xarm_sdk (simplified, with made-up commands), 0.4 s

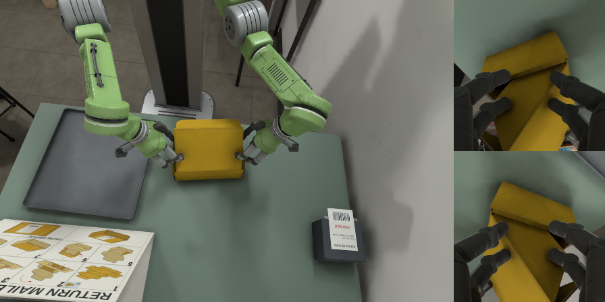R 524 114 116, -15 39 -91, -85 -52 -8, 44, tips 18 -30 147, 18 30 147, -18 31 146, -18 -31 147. L 493 332 114, -2 -42 -91, 96 -25 9, 43, tips 18 30 146, 18 -29 147, -18 -31 146, -18 31 146. Base. Camera 825 229 808, -41 6 -91, -7 99 10
right.set_servo_cartesian([524.3, 113.6, 115.7, -174.9, 24.3, -56.6])
right.set_gripper_position(298)
right.move_thumb(18.3, -30.4, 146.8)
right.move_index(18.4, 29.9, 146.8)
right.move_middle(-18.4, 30.5, 146.4)
right.move_ring(-18.4, -31.1, 146.7)
left.set_servo_cartesian([493.4, 332.0, 114.3, 174.4, 24.1, 73.4])
left.set_gripper_position(290)
left.move_thumb(18.3, 29.7, 146.3)
left.move_index(18.4, -29.4, 146.8)
left.move_middle(-18.4, -30.7, 146.3)
left.move_ring(-18.4, 31.3, 146.4)
base.move(0.0, 0.0, 0.0)

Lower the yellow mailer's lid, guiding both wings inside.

right.set_servo_cartesian([518.8, 109.7, 103.7, -179.5, 20.9, -55.5])
right.set_gripper_position(301)
right.move_thumb(18.3, -30.3, 146.8)
right.move_index(18.4, 30.4, 146.8)
right.move_middle(-18.4, 28.4, 145.7)
right.move_ring(-18.4, -27.0, 146.7)
left.set_servo_cartesian([486.8, 334.4, 103.0, 179.6, 20.4, 72.3])
left.set_gripper_position(292)
left.move_thumb(18.3, 29.8, 146.3)
left.move_index(18.4, -29.7, 146.9)
left.move_middle(-18.4, -27.6, 146.2)
left.move_ring(-18.4, 27.3, 146.8)
base.move(0.1, -0.1, 0.0)
